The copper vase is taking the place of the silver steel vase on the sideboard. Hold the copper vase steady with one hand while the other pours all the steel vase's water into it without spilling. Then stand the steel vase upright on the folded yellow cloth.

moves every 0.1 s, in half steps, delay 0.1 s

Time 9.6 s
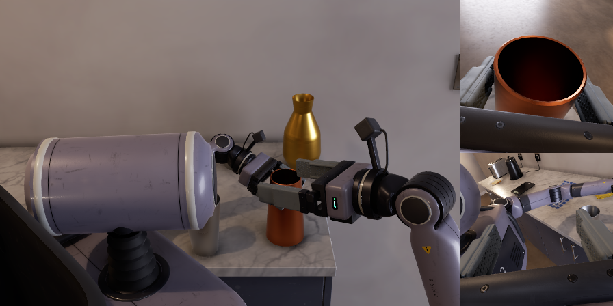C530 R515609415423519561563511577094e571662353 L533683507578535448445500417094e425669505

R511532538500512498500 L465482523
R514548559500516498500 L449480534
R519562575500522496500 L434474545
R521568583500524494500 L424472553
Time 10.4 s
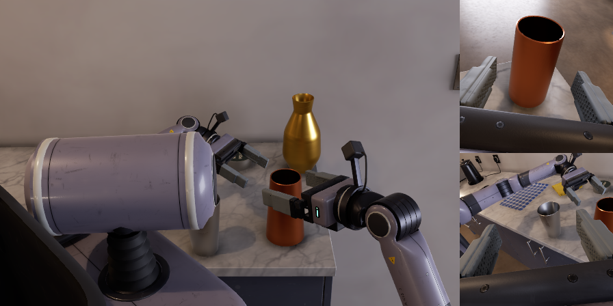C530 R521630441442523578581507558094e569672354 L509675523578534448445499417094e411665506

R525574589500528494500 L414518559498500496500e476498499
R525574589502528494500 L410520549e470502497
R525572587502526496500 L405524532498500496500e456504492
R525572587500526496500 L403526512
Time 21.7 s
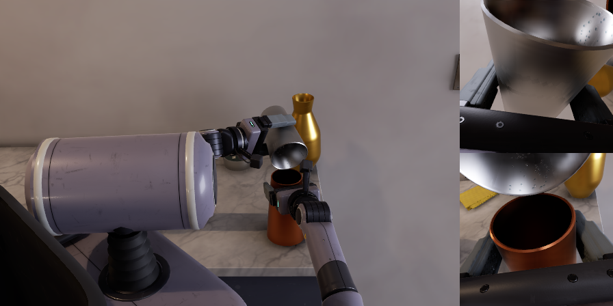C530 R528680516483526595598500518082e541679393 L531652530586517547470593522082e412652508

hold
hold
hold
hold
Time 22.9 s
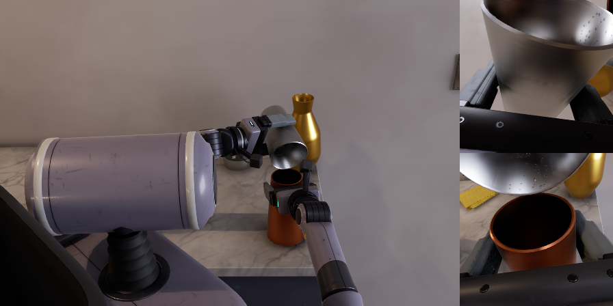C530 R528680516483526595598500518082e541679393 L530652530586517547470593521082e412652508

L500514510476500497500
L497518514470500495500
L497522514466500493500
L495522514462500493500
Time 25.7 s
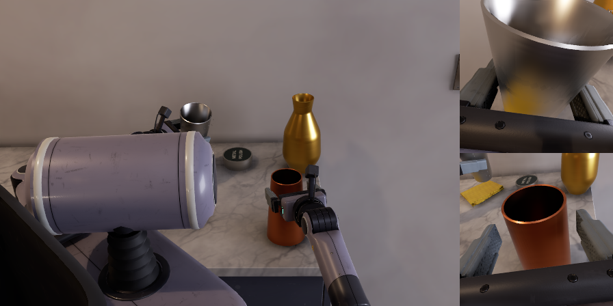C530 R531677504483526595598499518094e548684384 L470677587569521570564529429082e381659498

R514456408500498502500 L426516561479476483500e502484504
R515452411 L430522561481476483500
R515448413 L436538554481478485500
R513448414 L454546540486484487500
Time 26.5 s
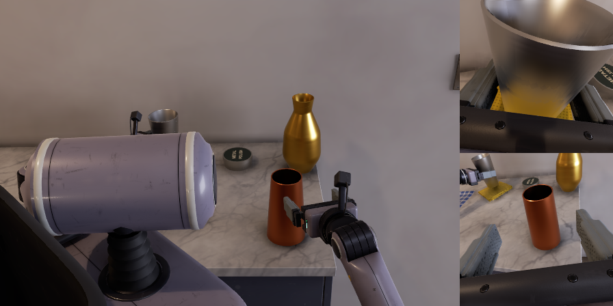C530 R537657468483526595598500518094e563684359 L447691605553526581584500445082e383660499

R505482472e509484474 L496514502e506520494
R502492488e500496492 L498506500e502512498
Le502506500
hold
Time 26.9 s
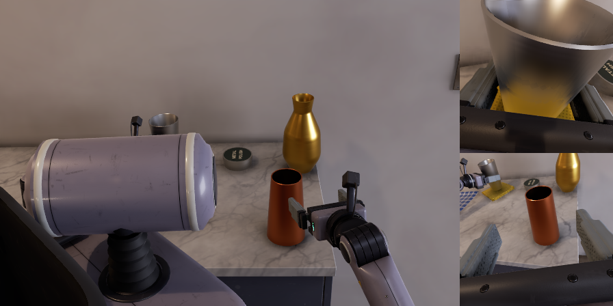C530 R539653461482526595598500518094e566681354 L447694605553526581584500445082e384664499

hold
hold
hold
hold
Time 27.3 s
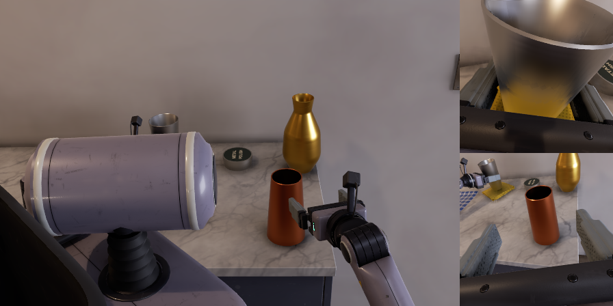C530 R539653461482526595598500519094e565681354 L447694605553526581583500445082e384664499

hold
R498500504
hold
R500500502
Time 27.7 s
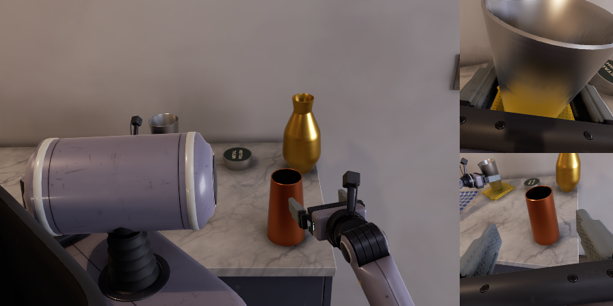C530 R538653461482526595598500519094e565681354 L447694605553526581583500445082e384664499

hold
hold
L498508500498500500512
hold
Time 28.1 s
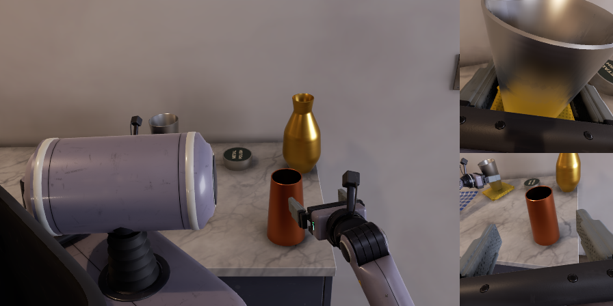C530 R538653461482526595598500519094e565681354 L447694605553525581583500445082e384664499

hold
hold
hold
hold
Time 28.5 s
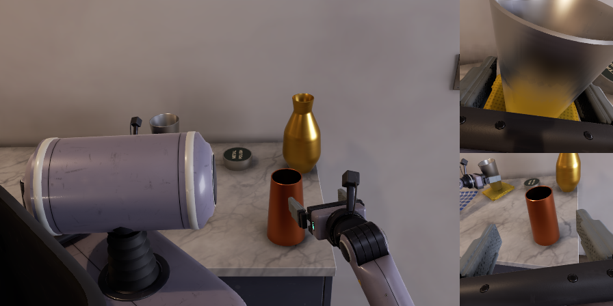C530 R538653461482526595598500519094e565681354 L447695605553526580583500445094e384664499

L504494496502502500500e500484504
L500488488e490466502
L485484479e474450493
Re500500500 L471486465500498500500e461450484
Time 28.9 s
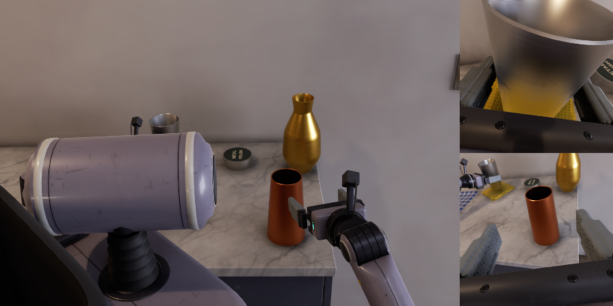C530 R538653461482526595598500519094e565681354 L447694604554526580583500444094e383661499

L466488455e447458476
L456488436498500500500
L455482420500504500500
L480476407500512502500e428478445
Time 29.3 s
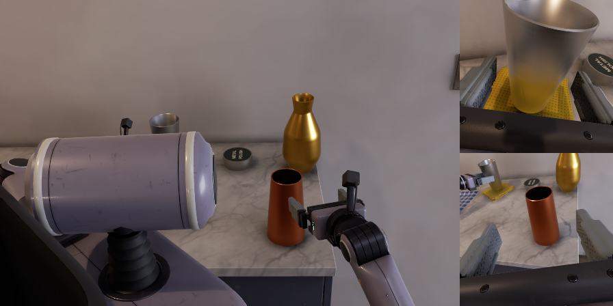C530 R538653461482526595598500519094e565681354 L439690593554525581583500445094e369651491

L514472400500524502500e442486450
L546472400500534502500e461496462
L562476404500540504500
L572478405500542504500
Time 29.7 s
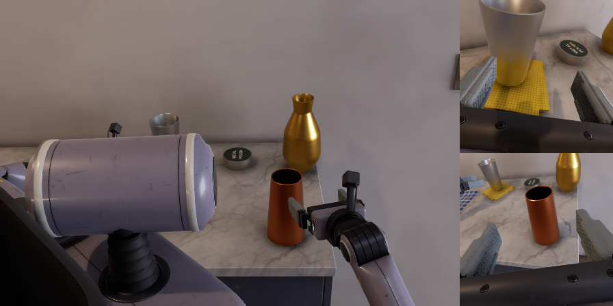C530 R538653461482526595598500519094e565681354 L443685572566526570572501431094e360650482

L574478407498542504500
L576478409498542504500
L579476413500542504500
L585476417500544502500
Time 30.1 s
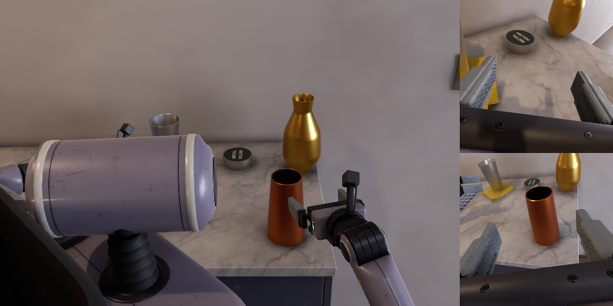C530 R538653461482526595598500519094e565681354 L456681556581529550552501415094e359650481

L587478421500542502500
L589478425500542502500
L589478429498542504500
L591476433498542504500
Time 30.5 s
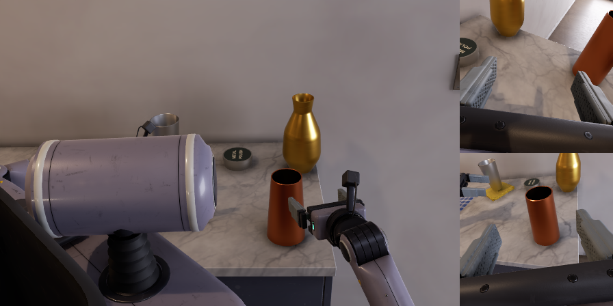C530 R538653461482526595598500519094e565681354 L475676539592530524524502403094e364651487

L591478435500542502500e564498549
L590478439500540502500e572498547
L590478441500540502500e582498549
L584480447500536504500e582498541
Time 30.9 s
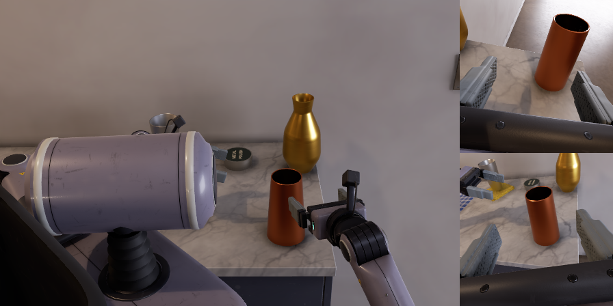C530 R538653461482526595598500519094e565681354 L494671526595532495494501400094e378651497

L574482457500530502500
L553486468500522502500
L533494479500514500500
L516496491500508500500
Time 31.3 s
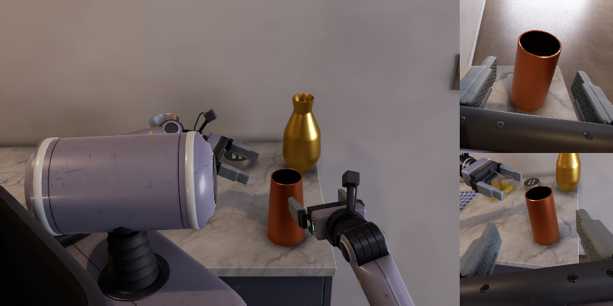C530 R538653461482526595598500519094e565681354 L510668516590534472470500405094e395651505

hold
hold
hold
hold
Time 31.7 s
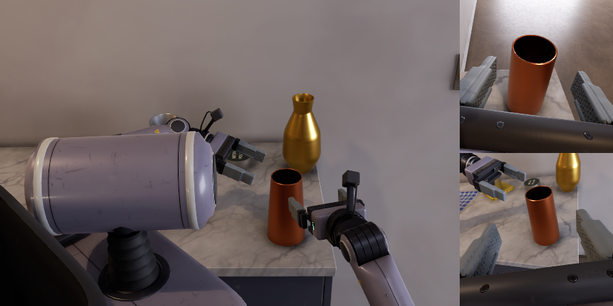C530 R538653461482526595598500519094e565681354 L512667516589534470468500405094e396651505

L506506498
L512514496
L526528493
L536536491
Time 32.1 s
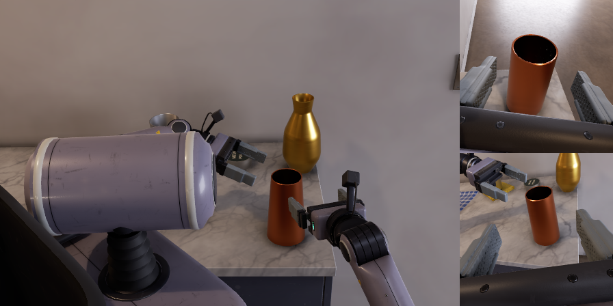C530 R538653461482526595598500519094e565681354 L513669515589534470468500405094e397651505

L549540486
L555540482
L557534480
L553524482
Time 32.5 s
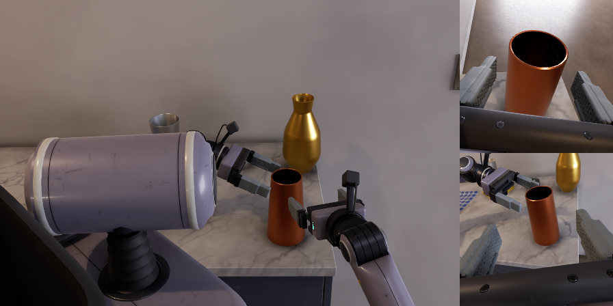C530 R538653461482526595598500519094e565681354 L522677513589534470468500405094e405654507

L543518486
L535514487
L524510491
L514504497
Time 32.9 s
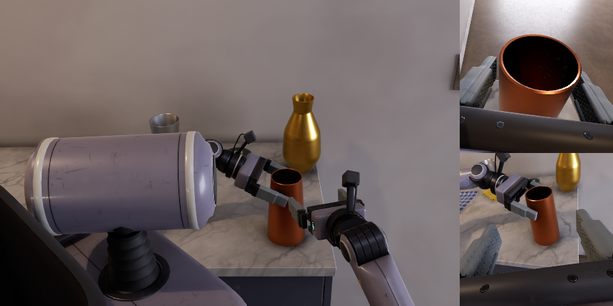C530 R538653461482526595598500519094e565681354 L532681509589534470468500405094e414656507

L506502498
L502500500
hold
L500500500498500500460
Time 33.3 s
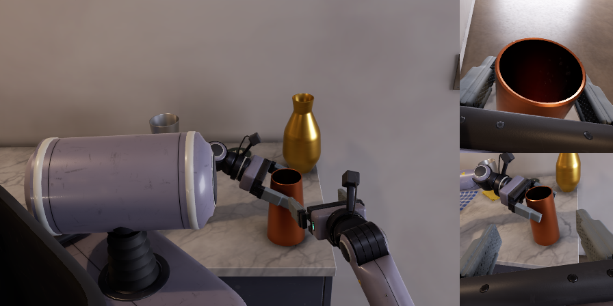C530 R538653461482526595598500519094e565681354 L534682509589534470468500405094e415657507

L500500500498500500460
L500500500500500500460
hold
hold
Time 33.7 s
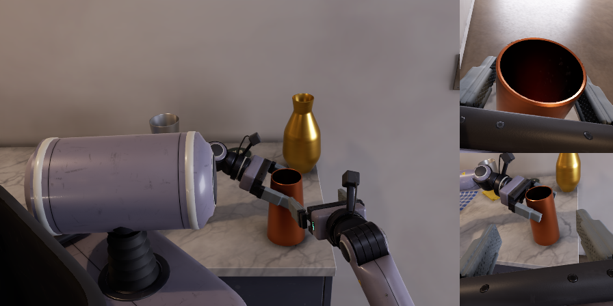C530 R538653461482526595598500519094e565681354 L534682509589534470468500405094e415657507

L500500500500500500490
L500500500500500500490
L500500500500500500490
hold
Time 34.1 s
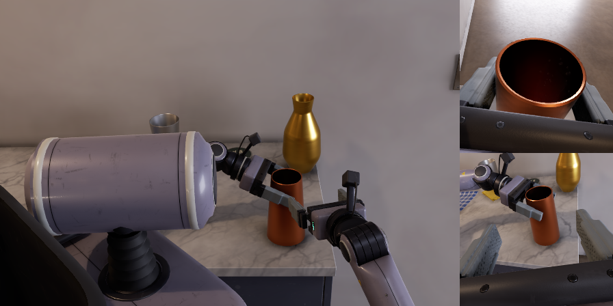C530 R538653461482526595598500519094e565681354 L534682509589534470468500405084e415657507

hold
hold
hold
L500492500
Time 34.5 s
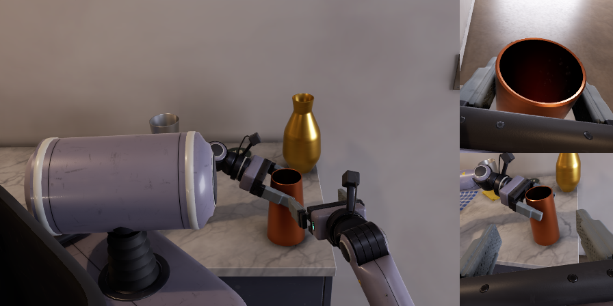C530 R538653461482526595598500519094e565681354 L534682509589534470468500405084e415657507

L498484502e498484502
L486470507500496500500
L469460515500492498500
L443468528500490498500
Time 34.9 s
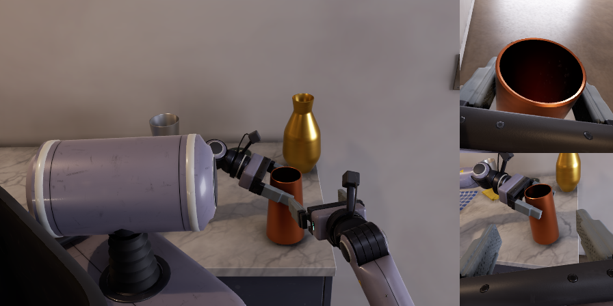C530 R539653462482526595598500519094e566682354 L533680509589534471469499405084e414654508

L424484541500486500500
L414494549500484500500
L412498547500482500500
L412498545500482498500
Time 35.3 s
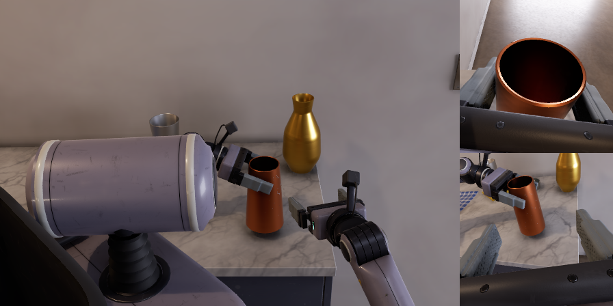C530 R538653461482526595598500519094e566681354 L519676517592534480478499402084e400652506

L412498547500484498500
L412498547500484500500e429492471
L412498547500484500500
L412498545500482500500
